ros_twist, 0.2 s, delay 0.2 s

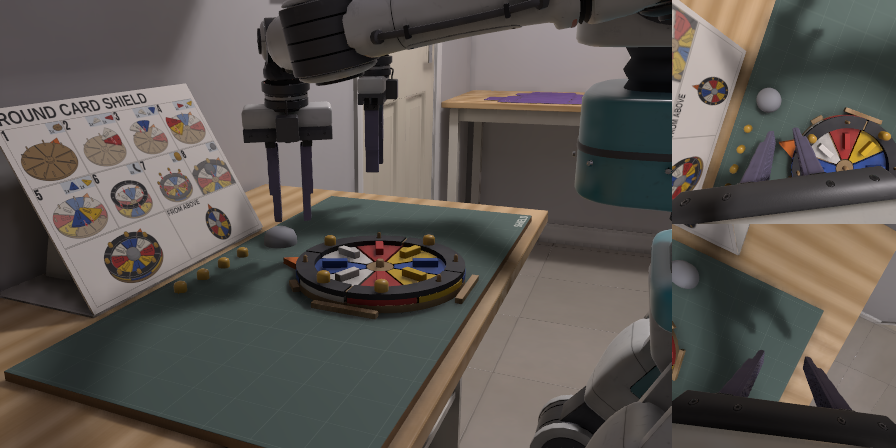R 540 -291 104, -1 0 -100, 27 -96 0, 71. L 547 28 86, 3 -8 -100, -88 -48 1, 33. Base. Camera 66 874 359, 42 -86 -29, -90 -43 -2

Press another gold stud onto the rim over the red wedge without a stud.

right_twist: {linear: {x: 0.000, y: 0.000, z: 0.000}, angular: {x: 0.00, y: 0.00, z: 0.00}}
right_gripper: {position: 0.071}
left_twist: {linear: {x: 0.131, y: 0.042, z: -0.036}, angular: {x: -0.04, y: -0.07, z: 0.48}}
left_gripper: {position: 0.033}
cmd_vel: {linear: {x: 0.000, y: 0.000}, angular: {z: 0.00}}
